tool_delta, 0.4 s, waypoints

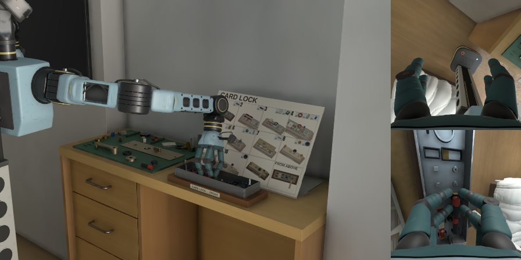R 44 560 1468, -10 93 -36, -61 -35 -72, 9, tips 19 -13 131, 19 12 130, -19 14 131, -19 -13 131. L -743 356 1984, 0 100 0, 98 0 -17, 112, tips 19 66 131, 19 -66 131, -19 -66 131, -19 66 131. Base. Camera 613, 0 27 96, 100 0 0

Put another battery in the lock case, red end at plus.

R499499503500494500499t500500499i500499500m500496499r500505499 L500500500 B500500500
